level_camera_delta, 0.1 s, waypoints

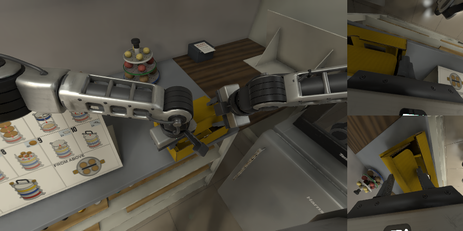R 133 390 336, -28 84 46, 24 53 -82, 60. L -7 427 240, -7 99 14, -85 1 -52, 0. Base. Head -10 50. Camera 514, 0 77 64, 100 0 0

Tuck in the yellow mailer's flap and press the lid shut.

R503513499505500503499 L498511501498500500500 B500500500
